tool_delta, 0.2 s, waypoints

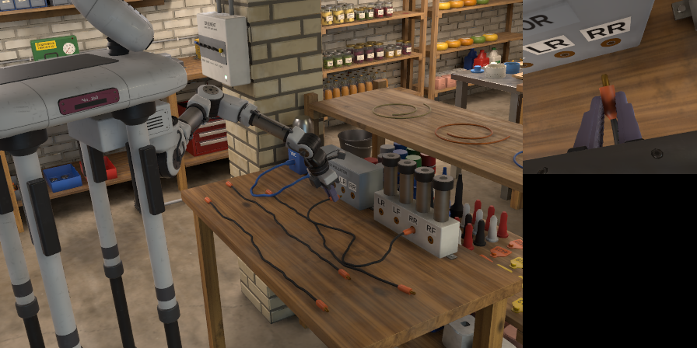R 191 805 1738, 35 91 20, 46 2 -89, 15. Base. Camera 858, -2 38 93, 100 6 0

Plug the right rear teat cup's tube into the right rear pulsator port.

R509506505500500500485 B500500500
